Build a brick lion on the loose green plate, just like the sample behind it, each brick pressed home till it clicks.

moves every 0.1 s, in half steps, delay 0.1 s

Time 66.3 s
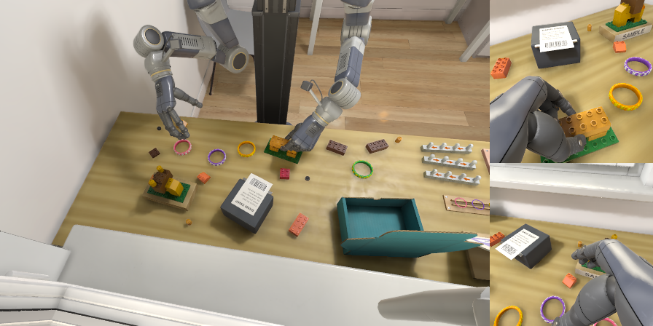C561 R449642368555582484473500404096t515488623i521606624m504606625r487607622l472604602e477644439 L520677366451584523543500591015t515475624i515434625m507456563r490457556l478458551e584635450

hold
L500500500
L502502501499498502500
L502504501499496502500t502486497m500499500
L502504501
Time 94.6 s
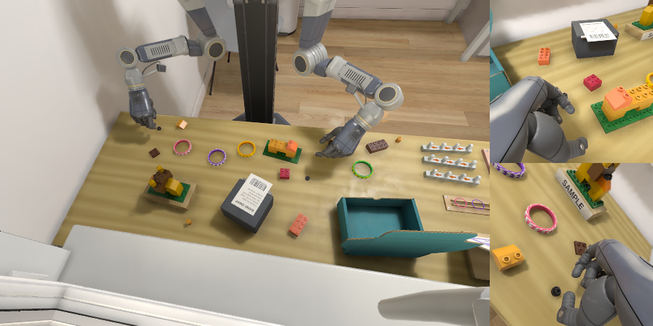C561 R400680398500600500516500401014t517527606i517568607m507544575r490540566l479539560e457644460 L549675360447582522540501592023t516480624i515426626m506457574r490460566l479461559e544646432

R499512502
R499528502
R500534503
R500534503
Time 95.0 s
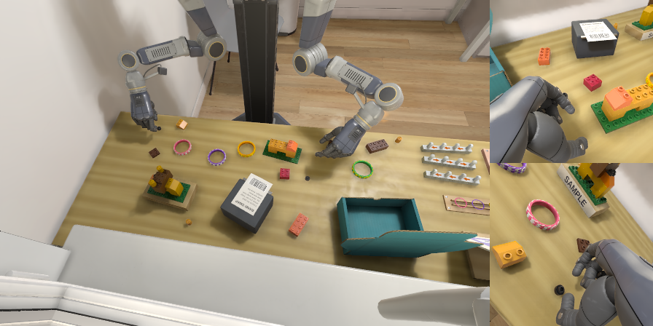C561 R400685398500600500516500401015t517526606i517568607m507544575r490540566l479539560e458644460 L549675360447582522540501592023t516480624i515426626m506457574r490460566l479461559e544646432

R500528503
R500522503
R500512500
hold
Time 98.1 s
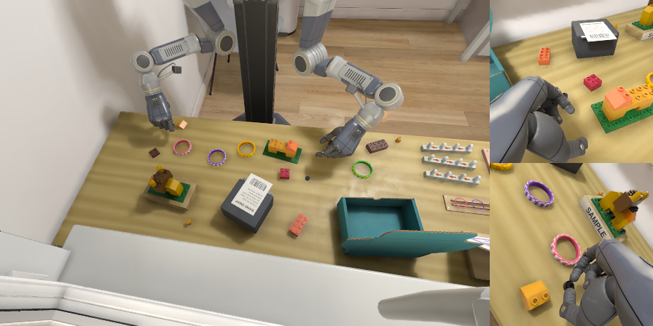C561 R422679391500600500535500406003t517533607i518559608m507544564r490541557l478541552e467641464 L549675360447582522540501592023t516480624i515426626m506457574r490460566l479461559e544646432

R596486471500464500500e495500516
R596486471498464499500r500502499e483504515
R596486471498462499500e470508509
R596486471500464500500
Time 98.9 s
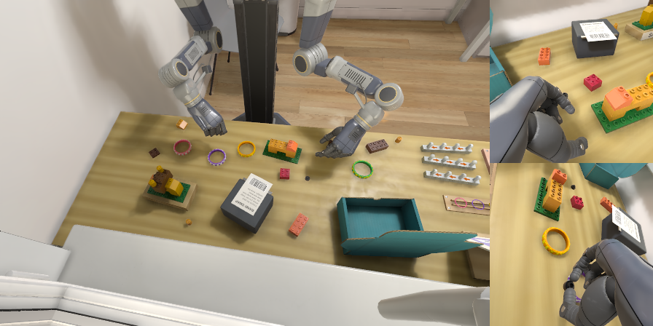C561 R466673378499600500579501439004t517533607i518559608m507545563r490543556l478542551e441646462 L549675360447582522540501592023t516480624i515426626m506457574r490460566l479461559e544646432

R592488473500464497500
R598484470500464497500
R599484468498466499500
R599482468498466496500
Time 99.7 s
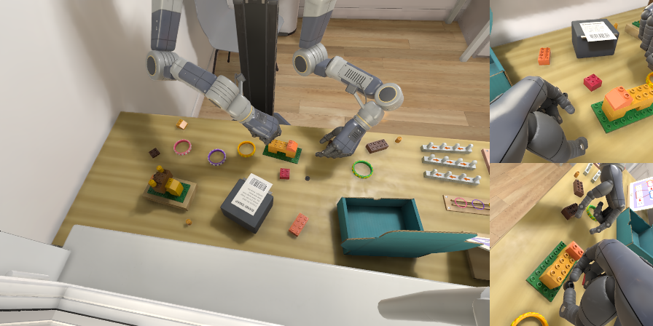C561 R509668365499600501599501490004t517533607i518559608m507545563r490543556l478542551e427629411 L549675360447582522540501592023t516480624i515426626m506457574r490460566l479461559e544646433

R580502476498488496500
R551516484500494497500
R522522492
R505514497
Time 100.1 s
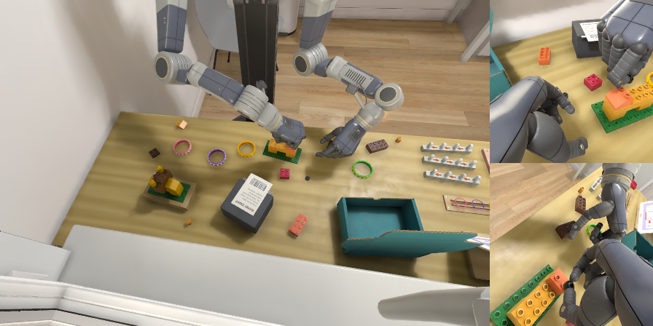C561 R523671361499600501600501499004t517533607i518559608m507545563r490543556l478542551e436625404 L549675360447582522540501592023t516480624i515426626m506457574r490460566l479461559e544646433

hold
hold
R499498502
hold
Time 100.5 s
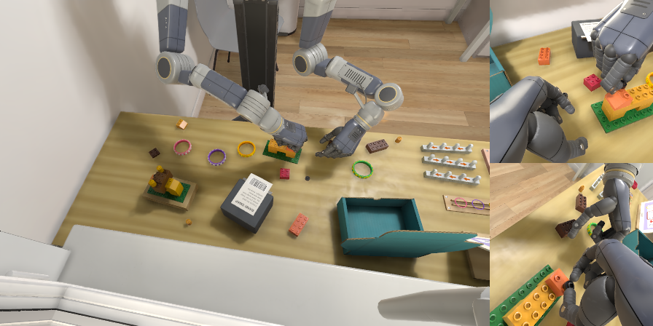C561 R524672361500600501600500499004t517533607i518559608m507545563r490543556l478542551e436625405 L549675360447582522540501592023t516480624i515426626m506457574r490460566l479461559e544646433

hold
hold
R496498502
hold
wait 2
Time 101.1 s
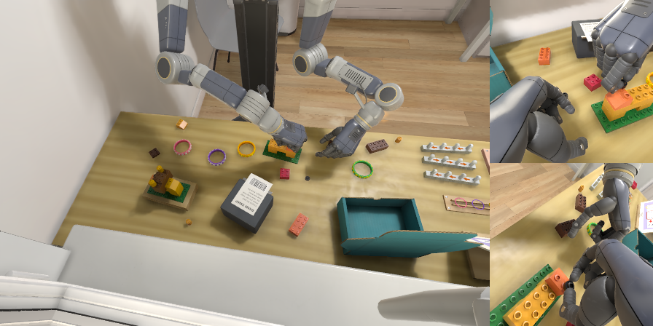C561 R523672361500600500600500499004t517533607i518559608m507545563r490543556l478542551e436625405 L549675360447582522540501592023t516480624i515426626m506457574r490460566l479461559e544646432

R500500503502500501500
R501502506504500501500
R501504506e499494494
R500504503
R499502502
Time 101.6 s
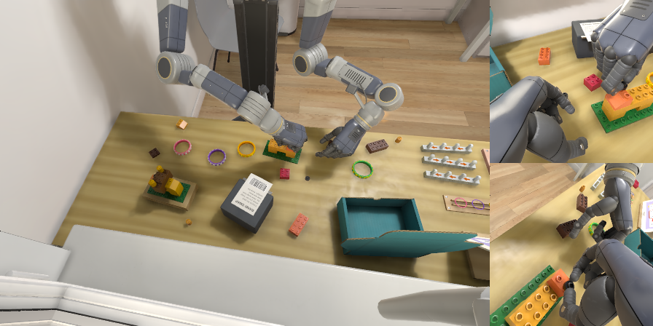C561 R524673361500600503600500499004t517533607i518559608m507545563r490543556l478542551e436624404 L549675360447582522540501592023t516480624i515426626m506457574r490460566l479461559e544646433

R498502503
R498502503
hold
hold
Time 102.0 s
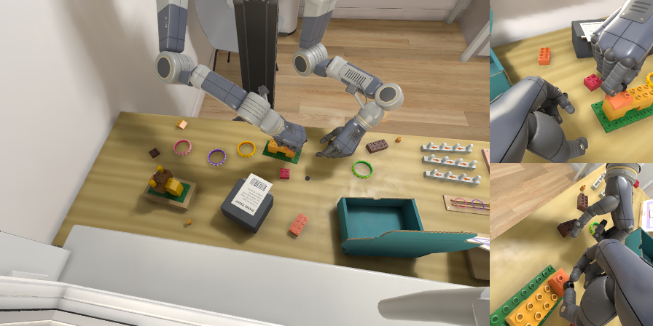C561 R523673361500600502600500499004t517533607i518559608m507545563r490543556l478542551e436624404 L549675360447582522540501592023t516480624i515426626m506457574r490460566l479461559e544646433

hold
hold
R500500503
hold
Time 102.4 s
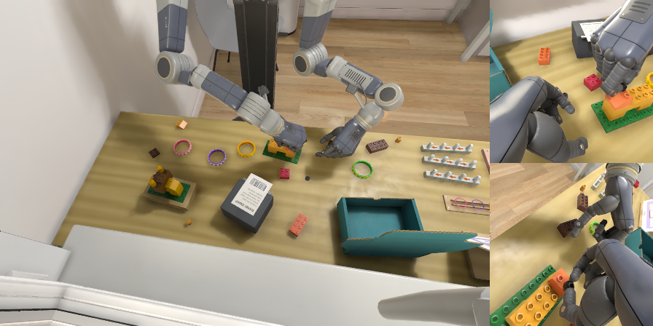C561 R524673361500600503600500499004t517533607i518559608m507545563r490543556l478542551e436624404 L549675360447582522540501592023t516480624i515426626m506457574r490460566l479461559e544646433

hold
R498500503
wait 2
R499504502
R499508502
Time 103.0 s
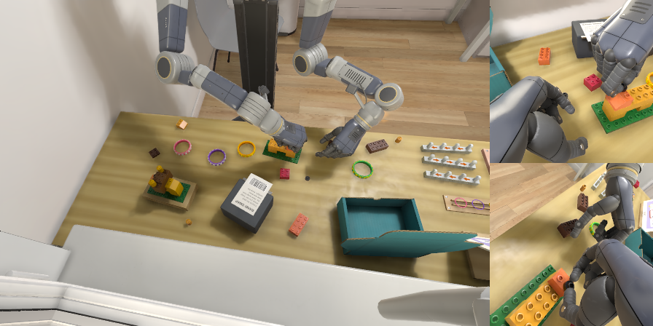C561 R524673361500600502600500499004t517533607i518559608m507545563r490543556l478542551e436624404 L549675360447582522540501592023t516480624i515426626m506457574r490460566l479461559e544646432

hold
hold
hold
R499506502
R499508502
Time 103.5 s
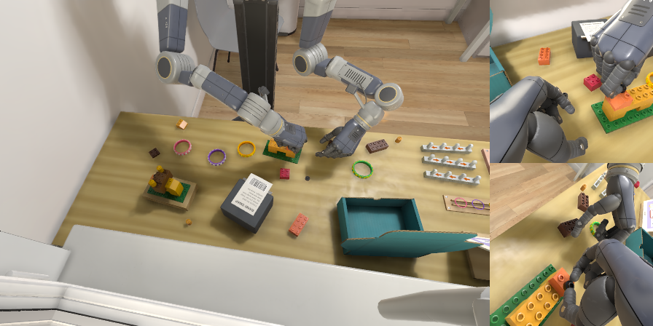C561 R524674361500600502600500499004t517533607i518559608m507545563r490543556l478542551e437624404 L549675360447582522540501592023t516480624i515426626m506457574r490460566l479461559e544646432

R498508503
R498506503
R498502503
R498496503t502505498i501495499
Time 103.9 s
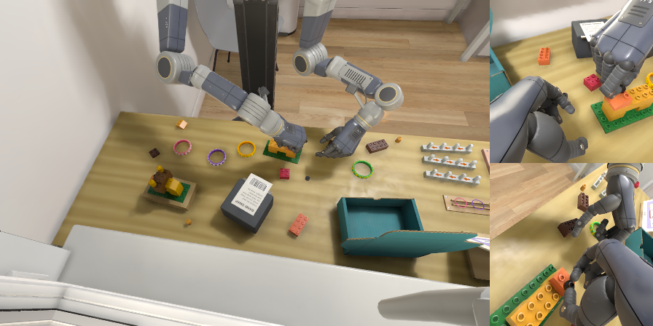C561 R524674361500600502600500499004t517533606i518559608m507545563r490543556l478542551e437625404 L549675360447582522540501592023t516480624i515426626m506457574r490460566l479461559e544646432

Rt500502499i500498499
Rt500499500i500501500
Rt500498500i500503500
Rt500496501i500504500
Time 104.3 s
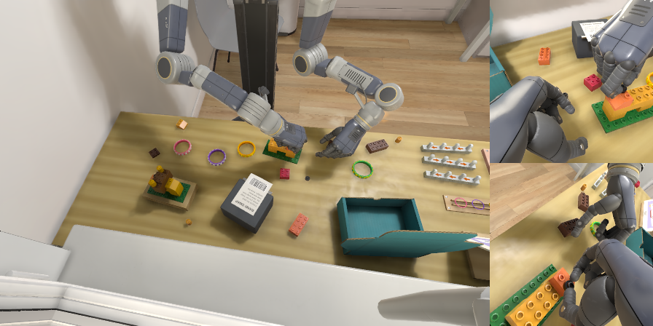C561 R524674361500600503600500499005t517532606i518560608m507545563r490543556l478542551e436625404 L549675360447582522540501592023t516480624i515426626m506457574r490460566l479461559e544646432

Rt500496500i499506500m500499504r500498504l501498502
Rm500499506l500499503
Rm500500506r500498507l500498506
R500496503m499500506
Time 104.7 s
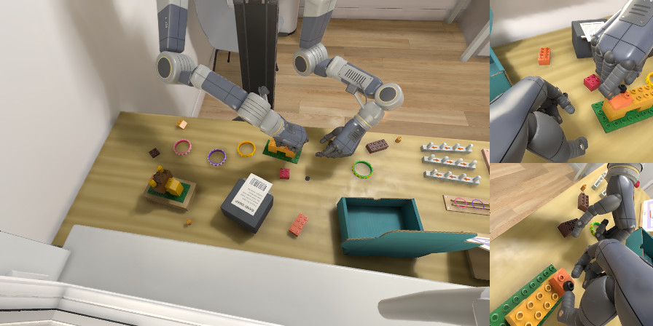C561 R524674361500600503600500499011t517528606i517565608m507544568r490541560l478540555e436625404 L549675360447582522540501592023t516480624i515426626m506457574r490460566l479461559e544646433

R500484503m499500505r500500504l500500503
R499472502m500499504r500500502l501500502
R497458500m500500502r500500502
R498452503r500500502
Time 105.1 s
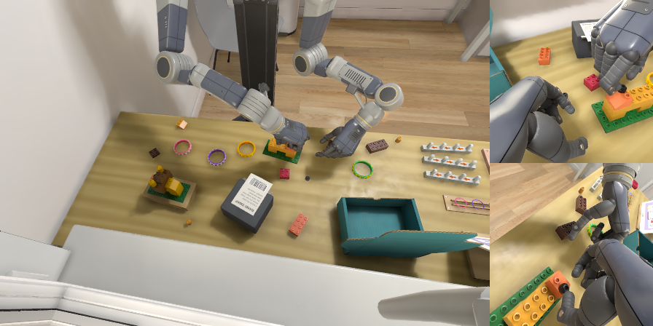C561 R524668361500600502600500499011t517528606i517566608m506543573r490540565l479539559e436623403 L549675360447582522540501592023t516480624i515426626m506457574r490460566l479461559e544646433

R499456502m500500501l500500501
R499466502
R499482502
hold
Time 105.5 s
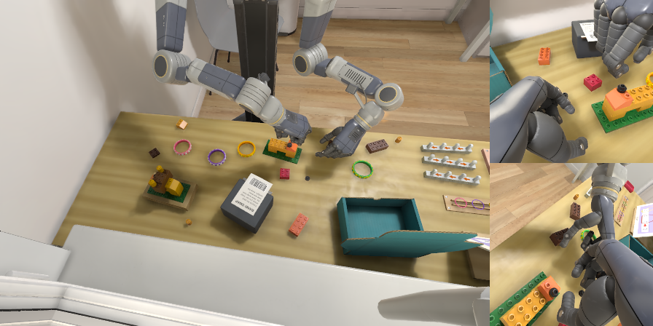C561 R524661361500600502600500499011t517528606i517566608m506543574r490541566l478539560e436622401 L549675360447582522540501592023t516480624i515426626m506457574r490460566l479461559e544646433

hold
B500501500
B500508500
B500520500
B500534500
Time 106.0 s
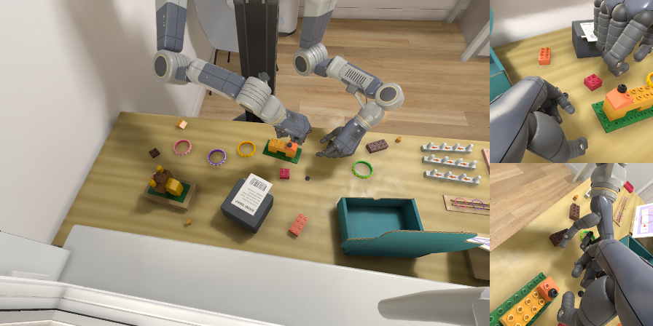C561 R525661361500600502600500499011t517528606i517566608m506543574r490541566l478539560e439622401 L550675359448582522540501592023t516480624i515426626m506457574r490460566l479461559e548646432

B500545500
B500551500
B500552500
R498498503 B500550500
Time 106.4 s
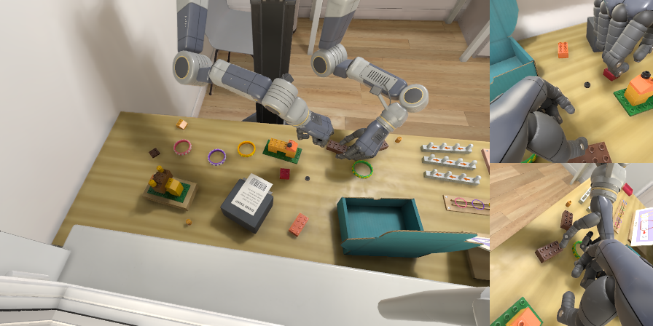C561 R543661358500600503600500499011t517528606i517566608m506543574r490541566l478539560e455622398 L568675357447582522540501592023t516480624i515426626m506457574r490460566l479461559e563646429

B500543499
B500532499
B500518500
hold
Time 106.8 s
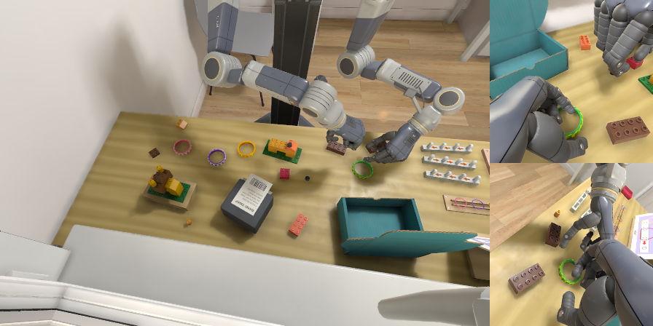C561 R563661355499600503600501499011t517528606i517566608m506543574r490541566l478539560e475622395 L588675353447582522540501592023t516480624i515426626m506457574r490460566l479461559e584646426

hold
hold
hold
hold
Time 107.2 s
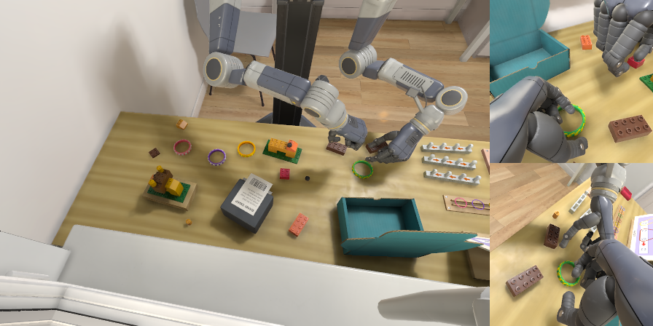C561 R562661355500600502600500499011t517528606i517566608m506543574r490541566l478539560e474622395 L587675353448582522540501592023t516480624i515426626m506457574r490460566l479461559e583646426

hold
hold
hold
hold
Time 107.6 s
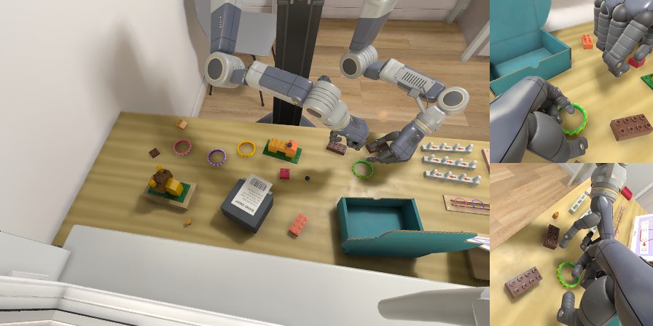C561 R563661355500600503600501499011t517528606i517566608m506543574r490541566l478539560e475622395 L588675353447582522540501592023t516480624i515426626m506457574r490460566l479461559e584646426

hold
R487508494t500498500i500502500
R474518485
R457528474
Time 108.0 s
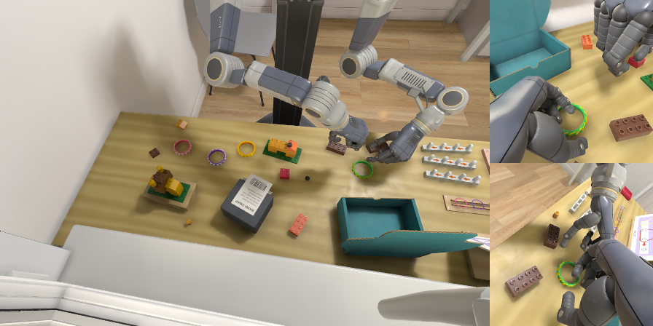C561 R561663354500600502600500499013t517527606i517567608m506543574r490541566l478539560e474622396 L588675353447582522540501592023t516480624i515426626m506457574r490460566l479461559e584646426

R444538468498500499500
R436544465497500500500
R436544462497498500500
R437542463
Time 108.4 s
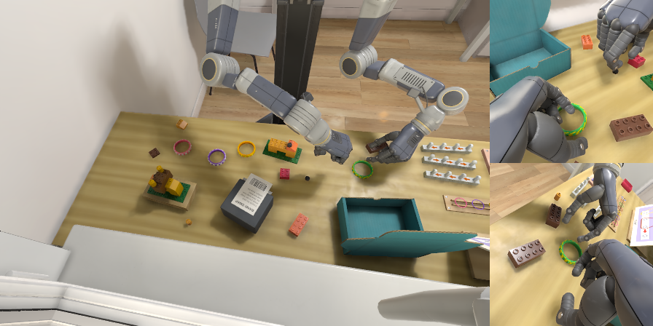C561 R549671346500600501600500499014t517526606i517568608m506543574r490541566l478539560e470624398 L588675353447582522540501592023t516480624i515426626m506457574r490460566l479461559e584646426

R442538467498500499500
R454530474
R468520482
R485510490
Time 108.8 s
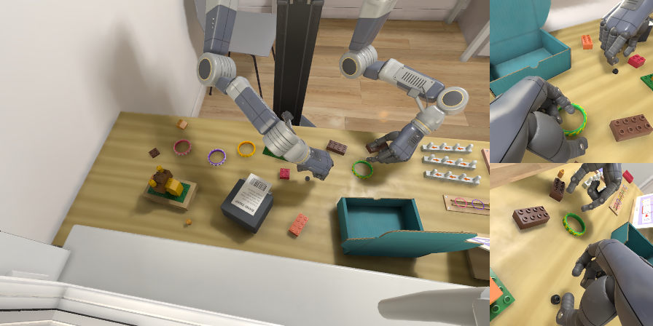C561 R538679339501600501600499499014t517526606i517568608m506543574r490541566l478539560e468624398 L588675353447582522540501592023t516480624i515426626m506457574r490460566l479461559e583646426

R496502499499500502500
hold
hold
R500512503
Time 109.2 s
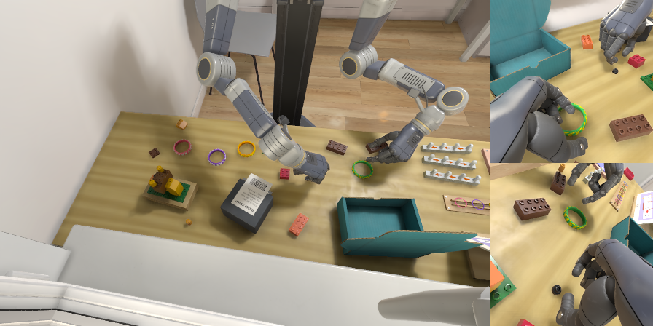C561 R537680338500600500600500499014t517526606i517568608m506543574r490541566l478539560e468624398 L588675353447582522540501592023t516480624i515426626m506457574r490460566l479461559e583646426

R503528502
R503534502498500499500
R503534502
R500528503
